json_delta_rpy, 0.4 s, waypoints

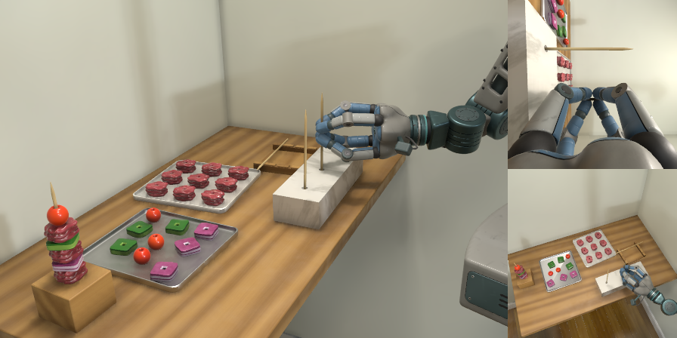R 512 47 138, 74 67 1, 47 -53 70, 10, tips 0 -14 157, 14 0 157, 0 15 157, -14 0 157. Base. Camera -133 828 507, 68 -62 -40, -69 -72 -5

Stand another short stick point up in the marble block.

{"arm": {"position": {"x": -0.1, "y": 0.0, "z": -3.9}, "grip": 0.04, "thumb": {"thumb_x": 0.0, "thumb_y": 1.0, "thumb_z": -1.0}, "index": {"index_x": -2.9, "index_y": 0.0, "index_z": -1.1}, "middle": {"middle_x": 0.0, "middle_y": -2.4, "middle_z": -1.1}, "ring": {"ring_x": 2.0, "ring_y": 0.0, "ring_z": -1.0}}}
